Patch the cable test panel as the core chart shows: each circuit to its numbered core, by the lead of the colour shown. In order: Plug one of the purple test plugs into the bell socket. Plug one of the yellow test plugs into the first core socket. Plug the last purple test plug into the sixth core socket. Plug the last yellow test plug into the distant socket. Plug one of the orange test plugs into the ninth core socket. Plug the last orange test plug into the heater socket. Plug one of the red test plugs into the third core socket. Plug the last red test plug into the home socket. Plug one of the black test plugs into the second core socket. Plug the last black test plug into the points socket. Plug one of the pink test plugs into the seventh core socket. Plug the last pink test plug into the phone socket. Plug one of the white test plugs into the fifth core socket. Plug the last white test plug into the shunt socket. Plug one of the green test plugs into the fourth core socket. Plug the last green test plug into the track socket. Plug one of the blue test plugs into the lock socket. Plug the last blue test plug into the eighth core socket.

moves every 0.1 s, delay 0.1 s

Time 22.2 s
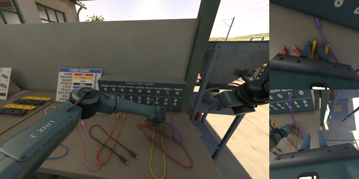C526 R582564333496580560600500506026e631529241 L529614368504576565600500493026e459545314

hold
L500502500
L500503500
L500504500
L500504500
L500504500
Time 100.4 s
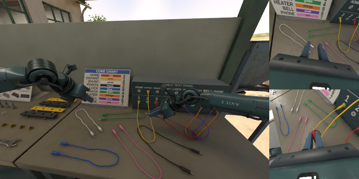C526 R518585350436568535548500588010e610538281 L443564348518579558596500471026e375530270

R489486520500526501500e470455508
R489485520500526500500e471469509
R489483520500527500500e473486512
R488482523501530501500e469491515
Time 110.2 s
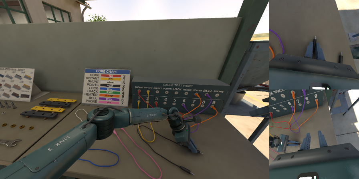C526 R614561321506580559599500489026e634544222 L571615320557577470453500412010e471562310

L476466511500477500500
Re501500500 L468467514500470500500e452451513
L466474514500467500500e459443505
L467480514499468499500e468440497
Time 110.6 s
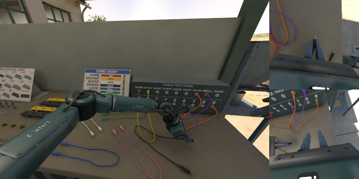C526 R614561321506580559599500489026e635545222 L561602324564577492486501401010e456547315

L467483514499469499500e481436489
L467487515499471500500e490441484
L467491514499472500500e489463488
L466494515499471500500e481486495
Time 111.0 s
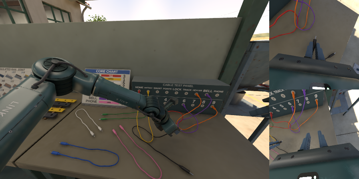C526 R614561321506580559599500489026e634544222 L547595330562576519528501404010e446522312

L463496517500468500500e479498499
L460497520501466500500
L460498522501465499500
L461500523500466499500
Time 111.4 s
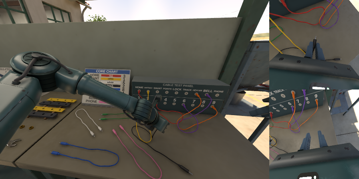C526 R614561321506580559599500489026e634545222 L531593338548575545567501426010e438518310

L462502526500465500500e499500500
L465505530500466500500e506501501
L471507538501468500500e512505503
L478509546501472500500
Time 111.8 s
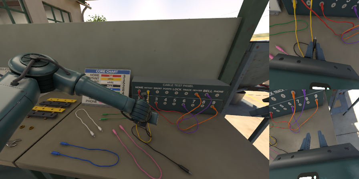C526 R614561321507580559599500489026e634545222 L516594349522575562594500467010e436519310

L493506552500482500500
L508503553500493500500
L518499546
L521498535e526511502
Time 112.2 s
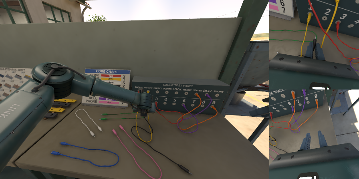C526 R614561321507580559599500489026e634544222 L514597371507575566599500489010e443525313

L519497524
L514497515
L508498507
L503499502
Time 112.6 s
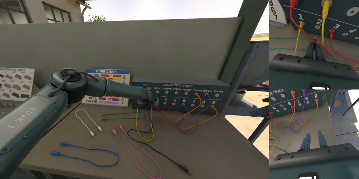C526 R614561321507580559599500489026e634544222 L521596380507575566599500489010e452529313

hold
hold
hold
L501503506
L501506512
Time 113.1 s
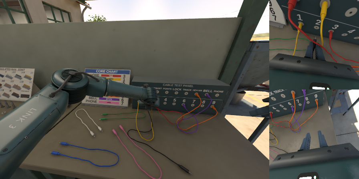C526 R614561321507580559599500489026e634544222 L521596380508575566599500488010e453530313

L502508516
L502508516
L502506514
L501504513
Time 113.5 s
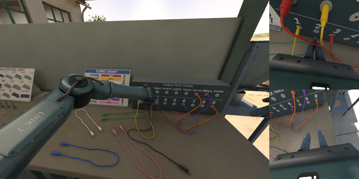C526 R614561321507580559599500489026e634544222 L522599386508575566599500488010e455534314

L501501510
L501501508
L501500507
L501500506
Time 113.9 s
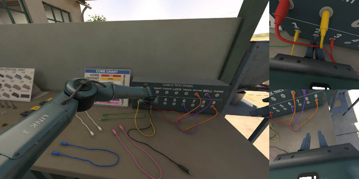C526 R614561321507580559599500489026e634544222 L522600391508575566599500488010e458537314

L502500505
L501499506
L501499506
hold
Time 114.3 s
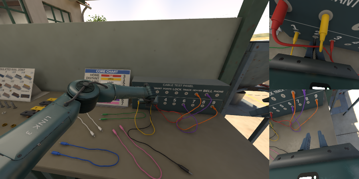C526 R614561321507580559599500489026e634545222 L522600392507575565599500488010e459538314

hold
hold
L501499507
L501499510
L502499512
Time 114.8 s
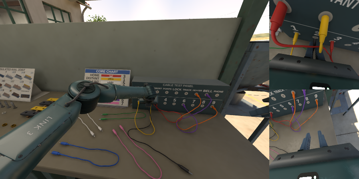C526 R614561321507580559599500489026e635545222 L522600393507576565599500488010e460539314

L502499512
L502499514
L502499516503500499500
hold
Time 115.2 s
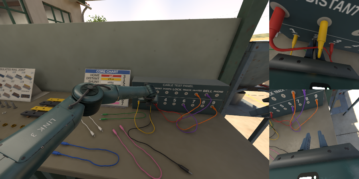C526 R614561321507580560599500489026e635545223 L523600395507576564599501489010e462541314

hold
hold
L501499509
L500499505
L500499502
